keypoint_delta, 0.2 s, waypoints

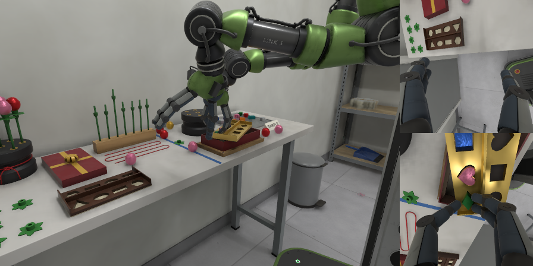R 58 259 838, 4 100 -1, 91 -4 -42, 19, tips 0 -19 145, 12 18 146, -12 17 147. L -34 173 569, -44 90 1, 78 38 49, 126, tips 0 75 145, 12 -74 147, -12 -74 147. Base. Camera 334, 0 31 95, 100 1 0

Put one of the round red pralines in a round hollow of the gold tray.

R501483500496500501504499497t500500500i500500500m500502500 B500500500
